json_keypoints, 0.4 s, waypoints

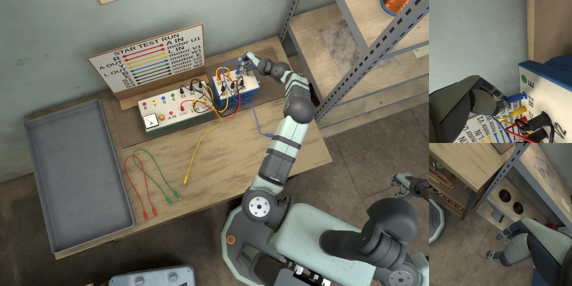R 383 -256 971, -28 -16 -95, 80 50 -33, 17, tips 13 18 105, 13 60 106, 5 36 62, -8 34 55. L 555 488 1019, -43 62 -65, -81 -59 -3, 0, tips 13 -33 105, 13 -46 106, 6 -37 56, -8 -34 50. Base. Camera -44 301 2268, 21 11 -97, 44 -90 0
{"right": {"points": [416.7, -236.2, 1084.3, 367.6, -264.8, 977.0, 397.6, -246.3, 964.8], "thumb": [12.7, 18.4, 104.6], "index": [12.8, 60.1, 105.6], "middle": [4.6, 36.4, 62.4], "ring": [-8.4, 33.7, 55.4]}, "left": {"points": [607.0, 413.3, 1096.6, 546.8, 482.3, 1018.4, 563.0, 494.1, 1018.9], "thumb": [12.8, -33.1, 104.5], "index": [13.5, -46.1, 105.7], "middle": [5.7, -37.1, 55.6], "ring": [-8.2, -33.6, 49.9]}, "base": [0.0, 0.0, 0.000]}

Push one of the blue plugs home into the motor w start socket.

{"right": {"points": [416.8, -236.1, 1084.4, 367.7, -264.6, 977.0, 397.6, -246.2, 964.9], "thumb": [12.6, 18.6, 104.6], "index": [12.7, 59.9, 105.6], "middle": [4.5, 36.5, 62.6], "ring": [-8.4, 33.4, 55.9]}, "left": {"points": [602.3, 414.5, 1093.0, 542.2, 483.5, 1014.8, 558.3, 495.3, 1015.4], "thumb": [12.8, -40.1, 102.5], "index": [14.5, -39.1, 103.7], "middle": [5.7, -37.1, 54.2], "ring": [-8.2, -34.6, 47.9]}, "base": [0.0, -0.1, 0.000]}
